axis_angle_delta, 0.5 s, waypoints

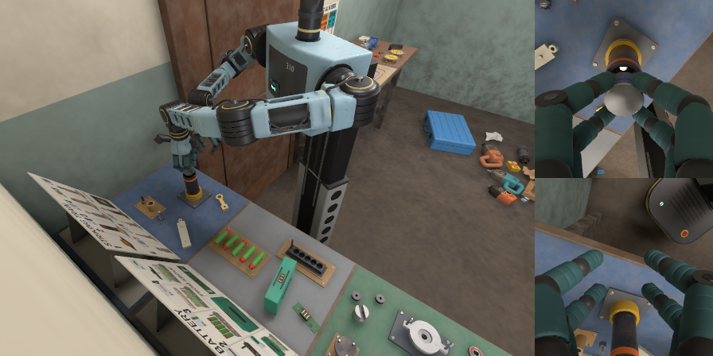R 306 -262 985, 0 0 -100, -72 70 0, 36, tips 19 -26 131, 19 26 131, -19 26 131, -19 -26 131. L 421 -144 1022, -1 0 -100, -57 -82 0, 13, tips 19 15 131, 19 -15 131, -19 -16 131, -19 16 131. Base. Camera 537 637 1675, -36 -63 -69, -88 48 2

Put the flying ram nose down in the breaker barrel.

right position: 0.0 0.0 0.0; gripper: 3.6; thumb: 0.0 0.1 0.0; index: 0.0 0.0 0.0; middle: 0.0 0.0 0.0; ring: 0.0 0.0 0.0
left position: 0.0 0.1 -1.3; gripper: 0.0; thumb: -0.1 -0.8 -0.3; index: 0.1 1.3 -0.5; middle: 0.1 1.3 -0.5; ring: 0.1 -1.3 -0.4
base: 0.0 0.0 0.0
